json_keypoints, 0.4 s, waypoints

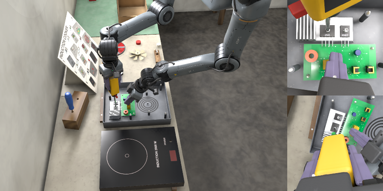R 441 -33 977, 0 0 -100, -97 -24 0, 46. L 378 -30 835, 46 -20 -86, -41 -91 0, 0. Base. Camera 596 902 1900, -21 -65 -73, -95 31 0
{"right": {"points": [441.4, -33.1, 1096.8, 472.9, -24.6, 976.7, 408.8, -40.8, 976.9]}, "left": {"points": [322.9, -5.2, 938.6, 373.9, -38.8, 834.8, 382.1, -20.5, 834.8]}, "base": [0.0, 0.0, 0.000]}

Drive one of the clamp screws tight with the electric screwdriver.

{"right": {"points": [439.5, -34.0, 1093.6, 467.2, -26.5, 973.8, 412.7, -40.2, 973.5]}, "left": {"points": [322.4, -4.9, 934.0, 372.9, -38.5, 830.0, 381.1, -20.2, 829.9]}}
